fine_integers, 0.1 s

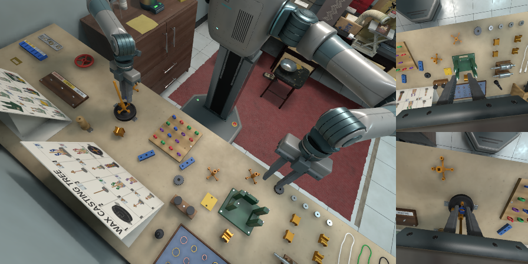R 593 -231 935, 23 3 -97, 0 100 3, 21. L 604 454 1120, 26 0 -97, 0 100 0, 35. Base. Camera 906 287 1696, -44 -18 -88, -58 81 12
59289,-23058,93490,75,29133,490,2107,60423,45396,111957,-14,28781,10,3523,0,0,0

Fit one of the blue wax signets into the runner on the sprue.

59312,-23020,93243,102,29091,730,0,60414,45382,111980,-15,28779,8,3523,-1,-11,-1
